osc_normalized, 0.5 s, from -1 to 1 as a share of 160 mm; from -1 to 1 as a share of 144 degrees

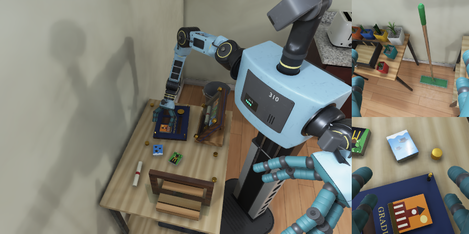R 282 -467 110, 55 44 -71, 62 -78 0, 83, tips 19 -50 131, 19 49 131, -19 51 131, -19 -49 131. L 414 287 707, 77 -26 -58, -47 -85 -24, 112, tips 19 66 131, 19 -66 131, -19 -66 131, -19 66 131. Base. Camera 635 346 1089, -33 -60 -73, -87 49 -2

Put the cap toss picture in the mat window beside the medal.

[0.221, 0.184, 0.076, -0.013, 0.034, -0.131, -0.49, 0.000, 0.000, 0.000, 0.000, 0.000, 0.000, 0.000, 0.000, 0.000, 0.000, 0.000, 0.000, -0.003, 0.007, -0.001, 0.000, 0.000, 0.000, -1.00, 0.000, 0.000, 0.000, 0.000, 0.000, 0.000, 0.000, 0.000, 0.000, 0.000, 0.000, 0.000, 0.000, 0.000, 0.000]
